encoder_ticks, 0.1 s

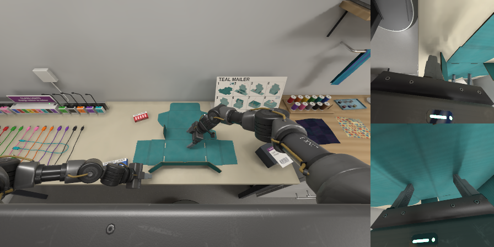R joints 60 10 -101 54 -39 8 41, 543 -21 18, 0 50 -86, -100 -1 0, 99. L joints 37 52 -98 113 -16 -27 21, 312 188 29, 18 -50 -85, 98 0 21, 0. Torso joints 940. Base. Head 0 55. Camera 118 -1 786, 57 0 -82, 0 -100 0
2727,2158,900,2659,1600,2139,2518,99,2471,2643,936,3335,1868,1736,2290,0,940,0,0,2048,2048,2674

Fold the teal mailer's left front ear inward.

2721,2145,893,2629,1604,2151,2509,100,2512,2638,954,3304,1816,1776,2325,21,940,0,0,2048,2049,2674
